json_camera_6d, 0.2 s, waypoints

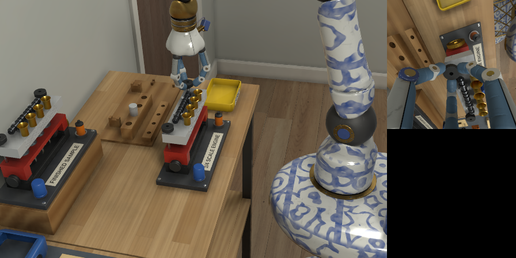R -15 -120 1366, 5 80 60, 45 52 -73, 23, tips 0 -20 146, 17 9 146, -16 10 146. Base. Camera 872, -5 -80 -60
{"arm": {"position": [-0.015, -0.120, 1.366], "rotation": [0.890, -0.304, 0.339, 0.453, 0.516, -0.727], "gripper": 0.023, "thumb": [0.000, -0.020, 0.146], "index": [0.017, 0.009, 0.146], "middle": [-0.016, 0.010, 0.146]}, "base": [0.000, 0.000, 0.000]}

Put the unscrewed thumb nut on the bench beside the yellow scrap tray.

{"arm": {"position": [-0.015, -0.125, 1.362], "rotation": [0.895, -0.299, 0.331, 0.444, 0.519, -0.730], "gripper": 0.008, "thumb": [0.000, -0.014, 0.144], "index": [0.008, 0.004, 0.142], "middle": [-0.009, 0.006, 0.143]}, "base": [0.000, 0.000, 0.000]}
